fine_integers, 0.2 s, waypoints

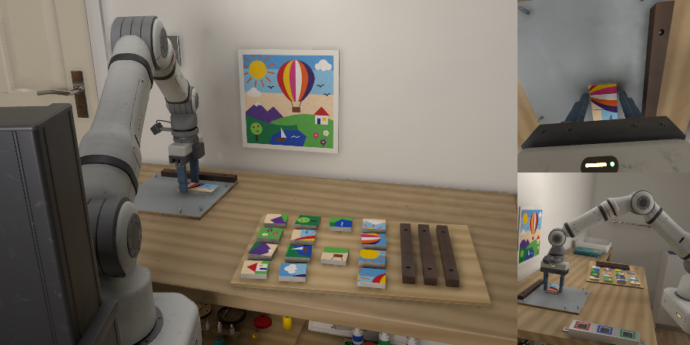R 708 2 27, 0 0 -100, 97 -26 -1, 57. Base. Camera -669 -313 561, 94 9 -34, 8 -100 -4
70790,181,2747,-24890,-19087,36,5696,0,0,0

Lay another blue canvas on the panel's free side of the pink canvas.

70792,187,2768,-24891,-19093,26,6196,4,0,0
